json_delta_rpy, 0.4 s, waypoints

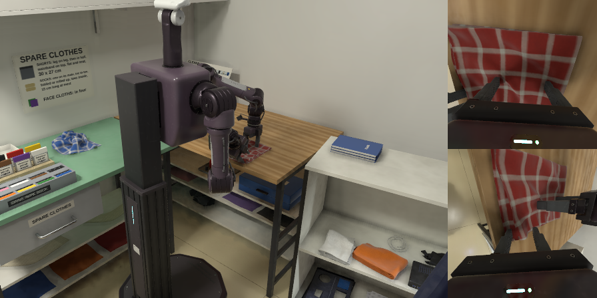R 462 -8 831, 64 9 -77, 76 10 64, 43. L 581 56 820, -7 -1 -100, 99 13 -7, 96. Base. Camera -761 -1112 1661, 63 64 -43, 72 -69 2

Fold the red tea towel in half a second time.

{"right": {"position": {"x": 3.8, "y": -8.2, "z": -0.8}, "rotation": {"roll": -0.1, "pitch": 0.0, "yaw": -0.1}, "grip": 0.40}, "left": {"position": {"x": -0.1, "y": 0.0, "z": -0.5}}, "base": {"forward": -0.1, "left": 0.0, "turn_left": 0.0}}
